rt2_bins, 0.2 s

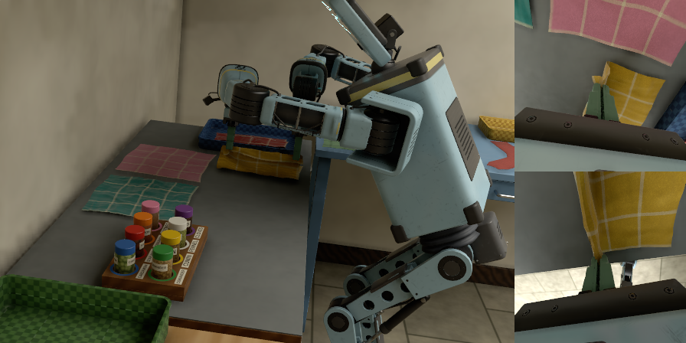R 345 43 84, -4 12 -99, 31 -94 -13, 2. L 549 93 84, -3 14 -99, 29 -95 -14, 2. Base. Camera -222 1820 720, 34 -87 -35, -91 -40 11

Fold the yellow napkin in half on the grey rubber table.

0 133 108 129 137 131 128 247 133 108 129 136 129 128 247 128 128 128
